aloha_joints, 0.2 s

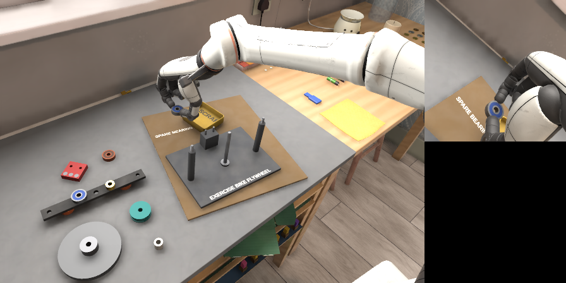R joints -15 19 88 -10 41 -13, 734 193 79, 1 0 -100, 96 28 1, 12, tips 24 42 154, 25 90 156, 9 62 91, -14 59 81, -31 59 74. Torso joints 291. Base. Camera 125 488 641, 59 -40 -70, -50 -86 7
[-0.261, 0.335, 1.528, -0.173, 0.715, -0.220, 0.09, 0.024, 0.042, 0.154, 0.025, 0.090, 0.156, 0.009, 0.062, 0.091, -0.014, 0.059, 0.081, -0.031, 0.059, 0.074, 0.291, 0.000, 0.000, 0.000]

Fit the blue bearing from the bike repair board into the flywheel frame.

[-0.228, 0.219, 1.604, -0.049, 0.788, -0.469, 0.00, 0.025, 0.051, 0.151, 0.026, 0.083, 0.153, 0.009, 0.064, 0.089, -0.014, 0.061, 0.079, -0.031, 0.059, 0.073, 0.291, 0.000, 0.000, 0.000]
